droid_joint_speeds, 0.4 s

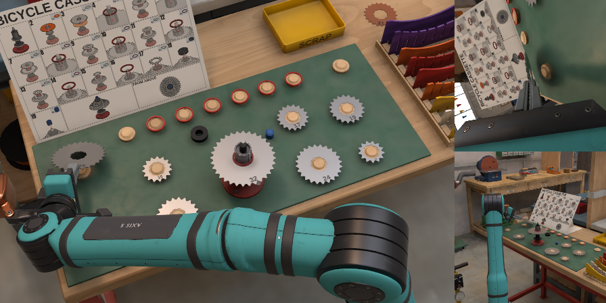R joints -65 12 101 -71 69 17, 555 587 70, 89 -19 -42, -41 9 -91, 1. Camera -157 408 1143, 53 -11 -84, -24 -97 -2

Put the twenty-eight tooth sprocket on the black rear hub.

[-0.05, -0.03, 0.09, -0.67, 0.28, 0.27, 1.00]
